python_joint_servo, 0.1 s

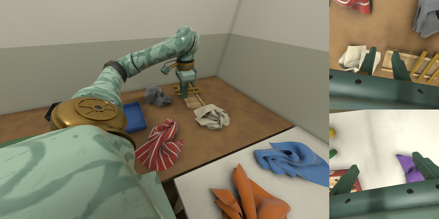R joints 123 94 -69 141 -120 149 173, 302 -360 182, 0 1 -100, 0 100 1, 110. L joints 75 77 -38 114 143 -137 68, 461 413 125, 7 -2 -100, 31 95 0, 32. Torso joints 175. Base. Head 62 42. Camera 183 74 413, 35 66 -67, 88 -47 0
right.servo_j([2.143, 1.633, -1.203, 2.459, -2.103, 2.593, 3.019])
right.gripper.move(0.110)
left.servo_j([1.312, 1.349, -0.668, 1.986, 2.495, -2.397, 1.179])
left.gripper.move(0.032)
torso.move(0.175)
base.move(0.000, 0.000, 0.000)
head.move(1.083, 0.734)

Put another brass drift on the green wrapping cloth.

right.servo_j([2.143, 1.632, -1.202, 2.460, -2.103, 2.593, 3.019])
left.servo_j([1.312, 1.345, -0.668, 1.976, 2.492, -2.399, 1.173])
base.move(0.000, 0.000, -0.001)
head.move(1.081, 0.734)
